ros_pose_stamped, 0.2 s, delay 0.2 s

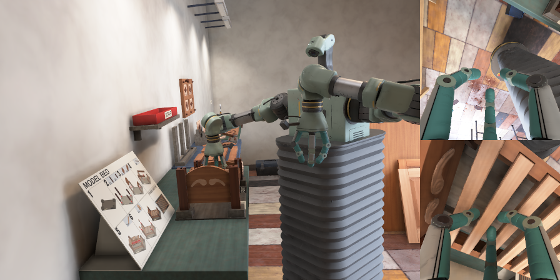R 352 -362 98, -3 -4 -100, 67 74 -5, 31, tips 0 -28 147, 17 13 145, -17 13 145. L 389 205 254, 1 -6 -100, 18 -98 6, 38, tips 0 28 147, 23 -13 147, -23 -13 146. Base. Camera 1166 827 506, -55 -82 -17, -82 57 -8
right_pose: {position: {x: 0.3516, y: -0.3620, z: 0.0976}, orientation: {x: -0.357, y: -0.934, z: 0.024, w: 0.009}}
right_gripper: {position: 0.0313}
right_thumb: {thumb_x: 0.0000, thumb_y: -0.0283, thumb_z: 0.1466}
right_index: {index_x: 0.0168, index_y: 0.0133, index_z: 0.1449}
right_middle: {middle_x: -0.0168, middle_y: 0.0130, middle_z: 0.1450}
left_pose: {position: {x: 0.3885, y: 0.2052, z: 0.2538}, orientation: {x: 0.995, y: 0.090, z: 0.005, w: 0.029}}
left_gripper: {position: 0.0381}
left_thumb: {thumb_x: 0.0000, thumb_y: 0.0279, thumb_z: 0.1471}
left_index: {index_x: 0.0230, index_y: -0.0132, index_z: 0.1467}
left_middle: {middle_x: -0.0232, middle_y: -0.0134, middle_z: 0.1464}
base: {forward: 0.0000, left: 0.0000, turn_left: 0.000}

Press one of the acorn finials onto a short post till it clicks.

right_pose: {position: {x: 0.3423, y: -0.3687, z: 0.1320}, orientation: {x: -0.357, y: -0.934, z: 0.024, w: 0.009}}
right_gripper: {position: 0.0450}
right_thumb: {thumb_x: 0.0000, thumb_y: -0.0313, thumb_z: 0.1466}
right_index: {index_x: 0.0263, index_y: 0.0158, index_z: 0.1463}
right_middle: {middle_x: -0.0264, middle_y: 0.0156, middle_z: 0.1465}
left_pose: {position: {x: 0.3886, y: 0.2052, z: 0.2538}, orientation: {x: 0.995, y: 0.090, z: 0.005, w: 0.029}}
left_gripper: {position: 0.0383}
left_thumb: {thumb_x: 0.0000, thumb_y: 0.0280, thumb_z: 0.1471}
left_index: {index_x: 0.0233, index_y: -0.0133, index_z: 0.1469}
left_middle: {middle_x: -0.0235, middle_y: -0.0134, middle_z: 0.1464}
base: {forward: 0.0000, left: -0.0001, turn_left: 0.000}
